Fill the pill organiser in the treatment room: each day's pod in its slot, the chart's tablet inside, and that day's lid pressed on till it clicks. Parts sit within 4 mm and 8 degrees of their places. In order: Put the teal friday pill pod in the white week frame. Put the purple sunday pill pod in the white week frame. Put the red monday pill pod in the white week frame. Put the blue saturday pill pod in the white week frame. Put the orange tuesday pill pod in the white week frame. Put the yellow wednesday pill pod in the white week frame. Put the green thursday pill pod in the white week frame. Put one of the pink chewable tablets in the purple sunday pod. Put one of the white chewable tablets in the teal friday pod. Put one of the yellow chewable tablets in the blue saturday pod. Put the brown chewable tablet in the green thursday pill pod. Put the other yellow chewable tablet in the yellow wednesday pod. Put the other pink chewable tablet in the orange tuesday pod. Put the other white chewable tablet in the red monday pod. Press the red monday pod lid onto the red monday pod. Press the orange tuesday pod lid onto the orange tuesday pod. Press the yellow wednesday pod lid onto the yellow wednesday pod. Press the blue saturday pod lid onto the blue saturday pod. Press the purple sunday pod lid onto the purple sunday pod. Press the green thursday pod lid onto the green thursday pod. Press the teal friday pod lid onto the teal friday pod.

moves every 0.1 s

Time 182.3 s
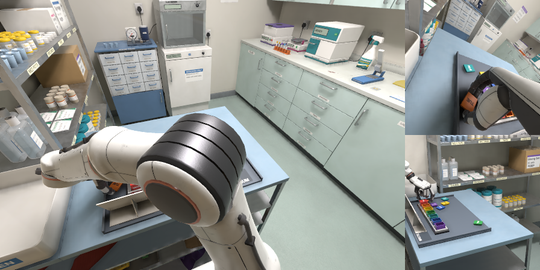C539 R415654357500600500516500599049t521532676i534604678m509601677r486557590l470556581e498542284

Rt501510499r500500496
Rr500501496l500501497
R501497499r500501496l500501497
R502487499
R504475500500498500500i499493499r499501496l500501497
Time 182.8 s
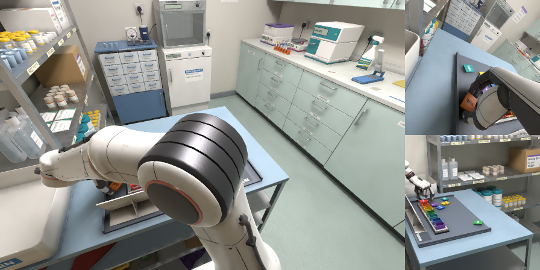C539 R415652357500600500516500599048t521531676i533602678m509600677r486558584l470558576e499542283

R511465502500494500500
R519463504500490500500
R526471505500486500500r500502498l500501498
R531483505500483500500
R533492506500482500500
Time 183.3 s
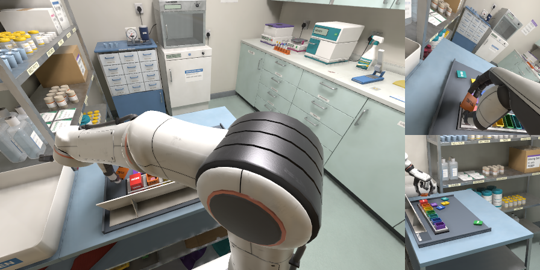C539 R426636359500600500494500600048t521531676i533602678m509600677r486560580l469559572e517537276

R533498506500482500500
R533502506500482500500
R533503506500482500500
R531503506500483500500
R529504506500485500500
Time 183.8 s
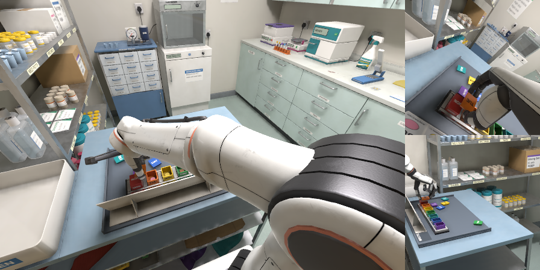C539 R443637362500600499460501592048t521531676i533602678m509600677r486560580l469560572e530537267

R523507505500488500500
R517510503500491500500
R510507502500495500500
hold
R501500500
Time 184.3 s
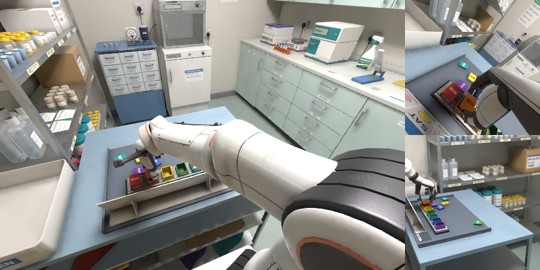C539 R450641364500600499447500585048t521531676i533602678m509600677r486560580l469560572e532537264

hold
hold
hold
R501501499501502500500t502515497i499491498m499495499r499501500
R501504498502505500500t503524495i499486497m499491498l500499501
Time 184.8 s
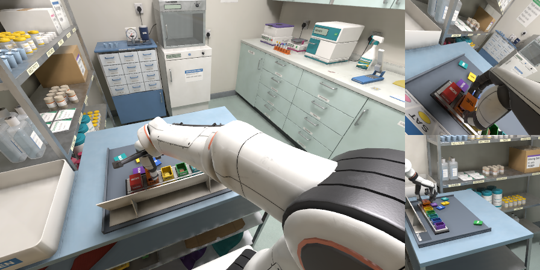C539 R451641364500600500450500586048t521532676i533602678m509599677r486561580l469559572e532537264

R501508498501505500500t504529493i499484496m499489497l500500501
R500510499t504531492i499482496m500487496
R500510500t504531492i498482496l501500500
R501509500r500500499
R502508499m499487496l501500499
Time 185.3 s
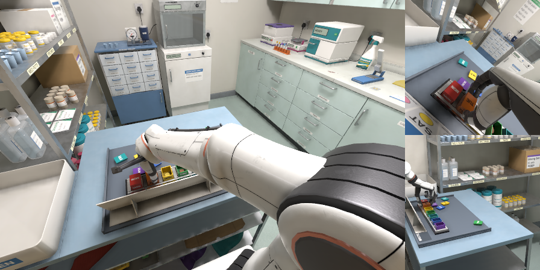C539 R450645364500600501452499588046t521532676i534601678m509599677r485561580l469559573e531537265

R501512499
R501514499500500500500
R502516499t503532492i498484497m499487496r500501499
R502516499
hold
hold
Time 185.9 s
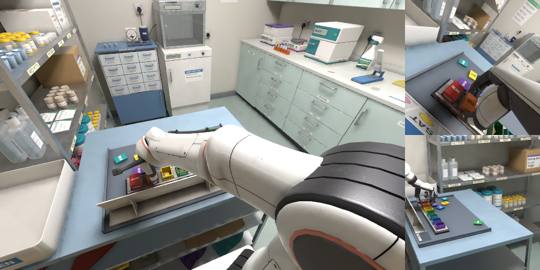C539 R450646364499600502452498588046t521532676i533600678m508598676r486561579l469559572e530537266

R503510499t502527494i499487498m500490498
R503506499t502519496i499491498m500493498
R502502499t500506499i500497499m500497499
R502499499t500499500i500500499m500500499
R502499500t500499500i500501500m500501500
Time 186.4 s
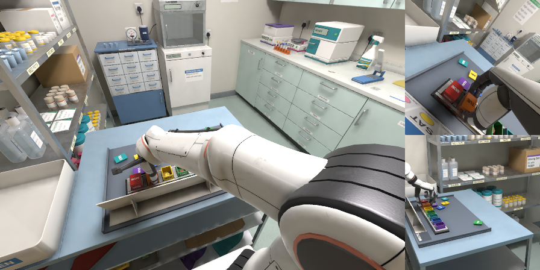C539 R450646363500600501453499588049t521530677i533602678m508599677r486561579l469559572e531537265

Rt500498500i500501500m500501500
R501499500t500498500i500502500m500502500
Rt500496500i500504500m500505500r500499502l500499502
Ri500504501m500506501
Rt500498500i500503500r500497508l501497507
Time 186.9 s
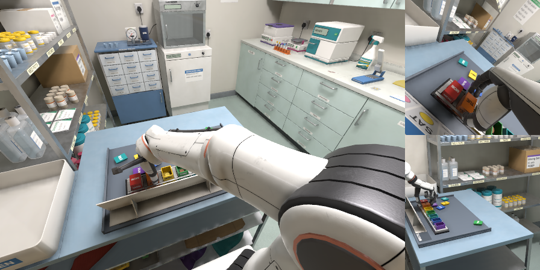C539 R451646363500600501452499588056t521527677i533605678m508603677r486561580l469559573e531537265

R500498500t500499500i500502500m500504501r500498505l501498505
R499488502t500499500i500502500r500498509l501498508
R496479507r500499507
R488478518500499500500t500499500r500499506l501499505
R479485530499497500500
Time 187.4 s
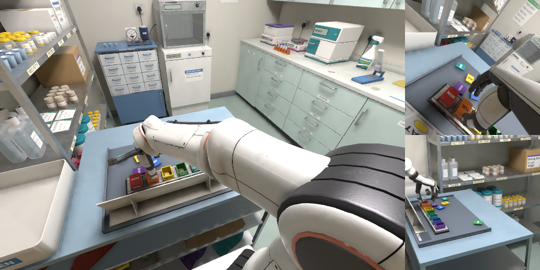C539 R448639367500600501452499588062t521525677i533609678m508608678r486557592l469556583e530537266

R472496539499496500500l501500502
R470506542500496500500m500501500r500500501
R471512542500497500500
R472513540501497501500
R478515531501498501500
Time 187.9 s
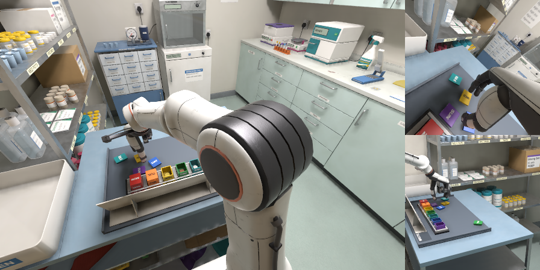C539 R432641389501600499446502584063t521525677i533609678m508609678r486557594l470555585e513540288

R487515519501499501500
R494509509
hold
hold
R501499499501500501500
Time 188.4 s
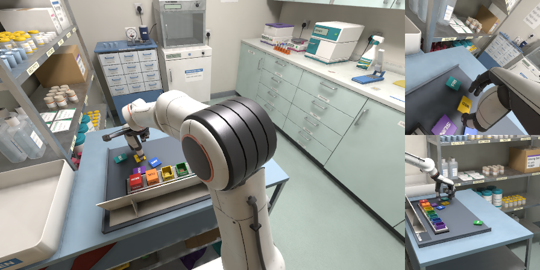C539 R428646395501600499445501583063t521525677i533609678m508609678r486557594l470555585e509542294

hold
R501501500
R501509500
R501517499
R501518499
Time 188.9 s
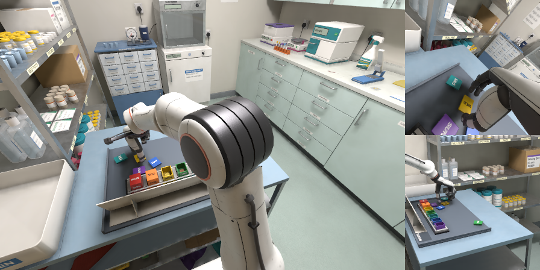C539 R428650395500600500445501583063t521525677i533609678m508609678r486557594l470555585e508542295

R501513500
R501507500
hold
hold
Rt500506500i500494500m500495500
Rt500511500i500489500m500489500
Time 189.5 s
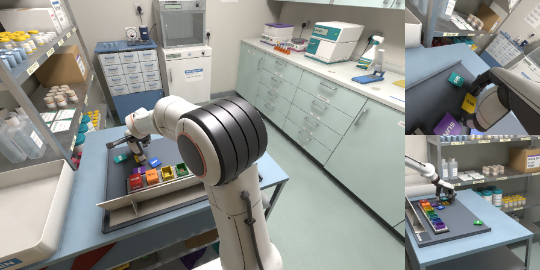C539 R428654395500600500445500583062t521525677i533608678m508608678r486557594l470555585e507543297

Rt500504500i500498500m500499500
R501500499t501509498i500497499m500498499r500500497l500500497
Rt501513498i500496499m500496499r500500496l501500496
Rt501514498i499493499m500493499r500500496
Rr500500496l501501496
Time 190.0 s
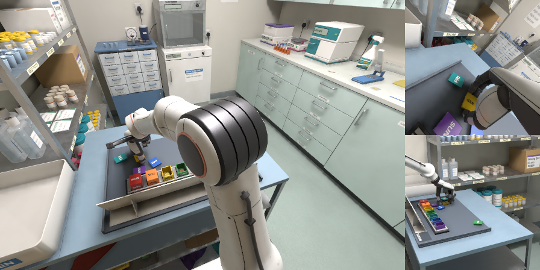C539 R428654395500600500445500583048t522533676i534602678m509602678r486557590l470556581e507543296

Ri499493499m500494499r500500496
Rr500500496l501501497
Rr500501496l500501497
Rt501511498r500501496l500501497
R503494498
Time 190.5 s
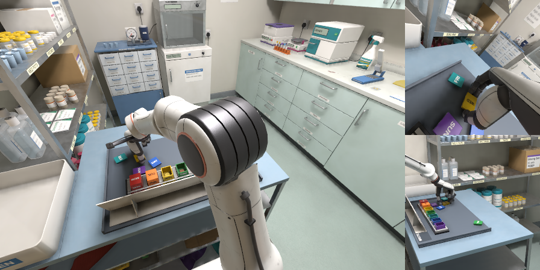C539 R428654395500600500445500583047t521533676i533602678m509602678r486557585l470557577e507543296

R506485496r499501496l500501497
R514476491500502500500
R525473483500505500500
R534475476500506500500r500502499l500501499
R539479473500507500500
